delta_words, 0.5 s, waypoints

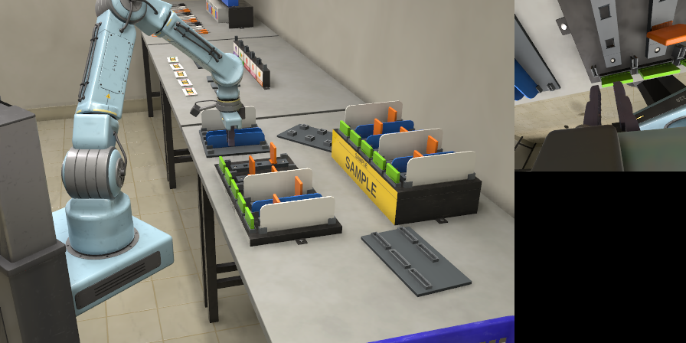R -83 658 1620, 1 100 0, 22 0 -98, 18. Base. Camera 765, 0 42 91, 100 1 0

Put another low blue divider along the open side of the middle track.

R left 67 down 20 away 178 cw 2 B500500500
